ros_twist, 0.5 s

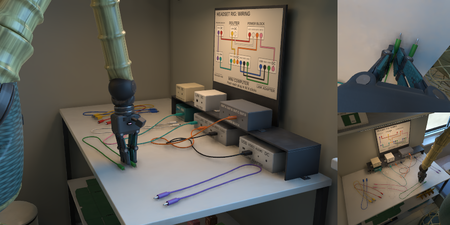R 506 -64 20, 0 -9 -100, -100 4 -1, 11. Camera -18 -1038 464, 56 79 -26, 82 -58 -1

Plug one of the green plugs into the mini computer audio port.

twist: {linear: {x: 0.000, y: 0.000, z: 0.065}, angular: {x: 0.00, y: 0.01, z: 0.03}}
gripper: {position: 0.000}
